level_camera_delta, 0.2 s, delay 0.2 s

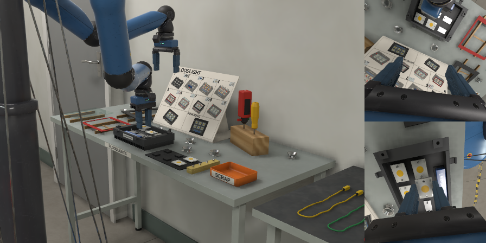R -156 478 1752, 1 100 -1, -77 0 -64, 33. L -68 265 1876, 0 100 0, -82 0 58, 94. Base. Camera 557, 0 26 97, 100 0 0

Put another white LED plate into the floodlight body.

R488509526501500500491 L500500500
